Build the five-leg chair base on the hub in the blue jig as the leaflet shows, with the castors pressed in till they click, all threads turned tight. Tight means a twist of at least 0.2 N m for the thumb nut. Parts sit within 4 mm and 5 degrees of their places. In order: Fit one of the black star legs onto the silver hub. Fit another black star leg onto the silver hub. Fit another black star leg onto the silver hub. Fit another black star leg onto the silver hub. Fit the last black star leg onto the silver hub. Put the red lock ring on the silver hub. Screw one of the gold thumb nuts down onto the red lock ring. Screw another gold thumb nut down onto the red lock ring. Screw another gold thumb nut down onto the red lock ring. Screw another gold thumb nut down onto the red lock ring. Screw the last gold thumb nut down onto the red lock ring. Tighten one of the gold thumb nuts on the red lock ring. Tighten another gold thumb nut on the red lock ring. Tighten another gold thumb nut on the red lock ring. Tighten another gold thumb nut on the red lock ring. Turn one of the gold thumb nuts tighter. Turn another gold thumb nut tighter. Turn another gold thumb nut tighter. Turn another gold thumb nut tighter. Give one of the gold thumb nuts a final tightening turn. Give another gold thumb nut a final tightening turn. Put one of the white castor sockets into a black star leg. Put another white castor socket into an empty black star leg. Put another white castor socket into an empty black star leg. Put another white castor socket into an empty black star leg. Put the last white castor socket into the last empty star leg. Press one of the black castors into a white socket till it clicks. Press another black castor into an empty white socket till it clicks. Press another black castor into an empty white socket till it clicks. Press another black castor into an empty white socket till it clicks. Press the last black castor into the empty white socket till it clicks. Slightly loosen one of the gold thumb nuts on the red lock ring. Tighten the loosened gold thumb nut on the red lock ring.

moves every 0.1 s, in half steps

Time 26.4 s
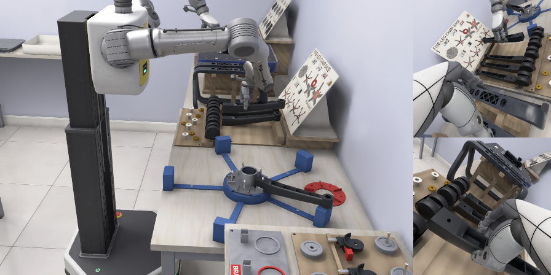C527 R549664666501600500496500600028t515528634i526571635m506571635r488571632e531570571 L510625772500600500425500566104t509510633i525388635m506387635r489387631e418536769

R473450424496440498500t504540484
R469478403496426500500t504540484
R466492397496422500500t504539484
R465498398496420498500t505539484
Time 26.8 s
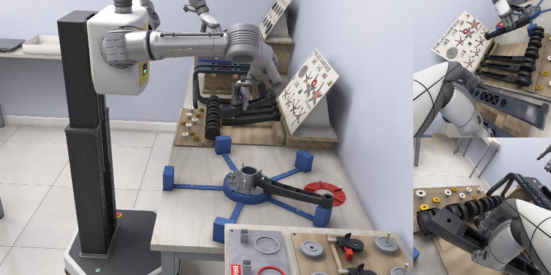C527 R543660645504600498445503584028t515528634i525571635m506572635r489571632e530571557 L510625772500600500425500566104t509510633i525388635m506387635r489387631e418536769

R464498400496420498500t505540484
R464498400496420498500t505540484
R463500397495420497500t505540484
R464500396495420497500t505539484
